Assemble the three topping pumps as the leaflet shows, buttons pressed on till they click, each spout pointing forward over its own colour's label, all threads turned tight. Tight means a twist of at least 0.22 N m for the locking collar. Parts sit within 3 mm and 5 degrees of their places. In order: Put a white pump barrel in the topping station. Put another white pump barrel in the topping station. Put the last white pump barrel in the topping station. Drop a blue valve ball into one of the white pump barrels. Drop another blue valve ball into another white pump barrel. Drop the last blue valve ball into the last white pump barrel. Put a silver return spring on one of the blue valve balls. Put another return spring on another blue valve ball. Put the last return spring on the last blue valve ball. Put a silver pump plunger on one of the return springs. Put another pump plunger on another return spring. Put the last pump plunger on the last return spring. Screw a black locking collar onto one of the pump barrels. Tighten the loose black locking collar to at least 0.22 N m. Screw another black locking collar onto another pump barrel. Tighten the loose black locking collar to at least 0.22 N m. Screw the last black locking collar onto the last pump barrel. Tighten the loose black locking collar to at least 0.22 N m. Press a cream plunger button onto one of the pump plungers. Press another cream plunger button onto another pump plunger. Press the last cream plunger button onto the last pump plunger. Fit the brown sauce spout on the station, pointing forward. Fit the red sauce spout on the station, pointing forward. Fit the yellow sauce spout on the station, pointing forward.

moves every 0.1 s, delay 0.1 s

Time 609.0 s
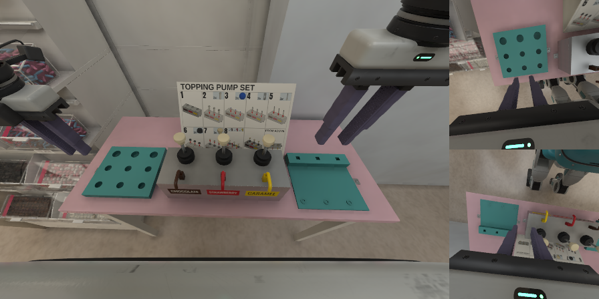C552 R555557301500600500400500503036e621512272 L406579311500600500600500497028e367526248 E500552

done
